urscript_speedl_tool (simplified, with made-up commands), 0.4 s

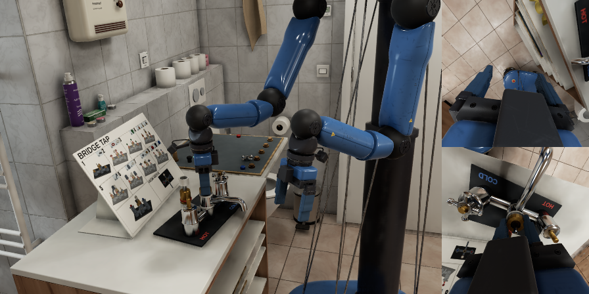R -85 551 1109, 0 100 0, 9 0 -100, 35. L 147 531 924, -18 98 -9, -44 0 90, 94. Base. Camera 1564, -2 36 93, 100 7 0

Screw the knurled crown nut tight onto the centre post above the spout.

right: speedl(in_tool([0.001, -0.001, 0.000, 0.00, 0.00, 1.96]), a=5)
right: rq_move(190)
left: speedl(in_tool([0.000, 0.000, 0.000, 0.00, 0.00, 0.00]), a=5)
left: rq_move(0)
set_base([0.000, 0.000, 0.000])
